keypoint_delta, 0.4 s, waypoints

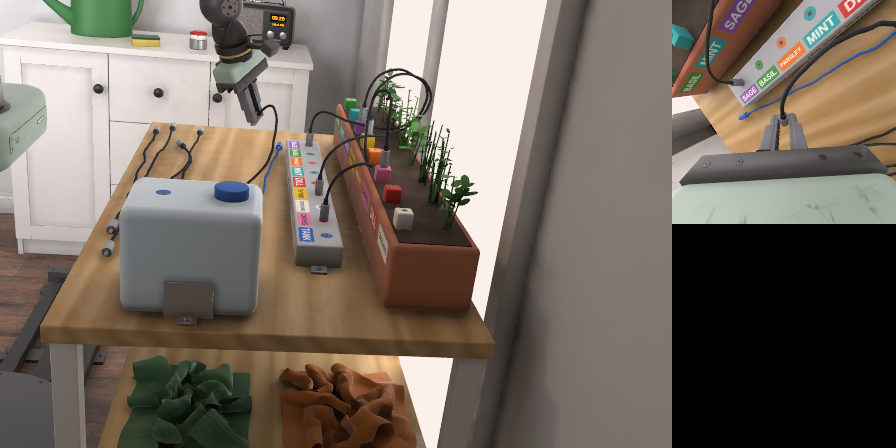R -126 355 1418, 29 93 24, -40 34 -85, 13. Base. Camera 470, 4 37 93, 100 -10 0

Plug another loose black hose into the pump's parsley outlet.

R517502469539489472562476488 B500500500
